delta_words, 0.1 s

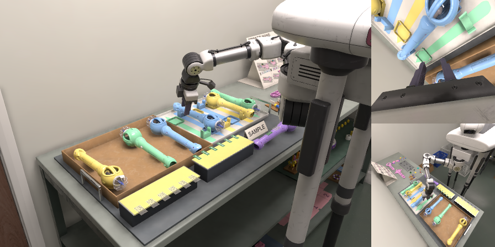R -3 544 1187, -12 93 35, 23 37 -90, 38. Base. Camera 663, 0 46 89, 100 0 0

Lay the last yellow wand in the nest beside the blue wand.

R left 46 down 2 near 47 tipnear 6 ccw 18 tipright 1 B500500500
